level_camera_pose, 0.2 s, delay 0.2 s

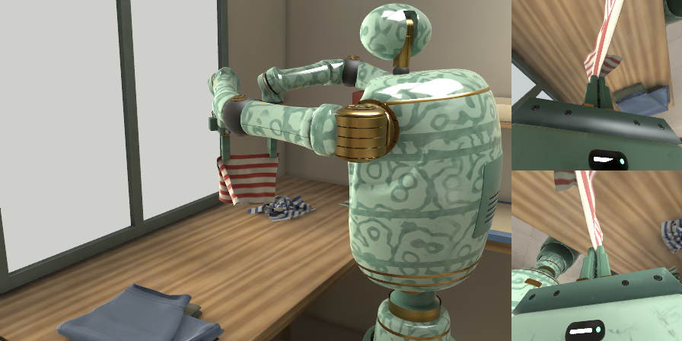R 48 352 1578, -1 100 1, -23 -1 97, 4. L -90 351 1547, 0 100 0, 23 0 -97, 2. Base. Camera 685, 0 25 97, 100 1 0
R512588645499600501477499597004 L477588637500600500523500403002 B500500500

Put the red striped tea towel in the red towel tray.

R512583645499600501477499597002 L477583637500600500523500403002
